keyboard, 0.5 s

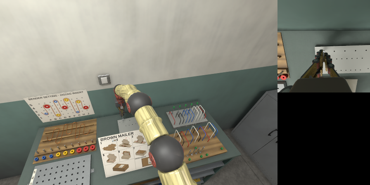R -141 915 733, 0 100 0, 97 0 26, 4. Base. Camera 1897, 0 67 74, 100 0 0

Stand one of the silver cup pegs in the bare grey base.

> d1 f8 s7 x4
